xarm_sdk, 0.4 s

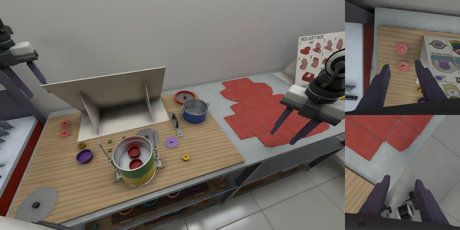R 517 -289 141, 0 0 -100, -54 -84 0, 49. L 480 626 206, 0 -1 -100, 70 -71 1, 49. Base. Head 13 45. Camera 150 18 530, 69 15 -71, 22 -98 0
right.set_servo_cartesian([517.1, -289.1, 140.8, 179.8, -0.1, -32.5])
right.set_gripper_position(328)
left.set_servo_cartesian([480.3, 626.4, 206.0, 179.7, 0.6, 44.7])
left.set_gripper_position(329)
base.move(0.0, 0.0, 0.0)
head.move(12.6, 45.0)

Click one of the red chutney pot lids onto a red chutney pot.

right.set_servo_cartesian([516.9, -289.2, 140.7, 179.8, -0.1, -32.5])
left.set_servo_cartesian([482.1, 629.9, 106.0, 179.7, 0.1, 45.1])
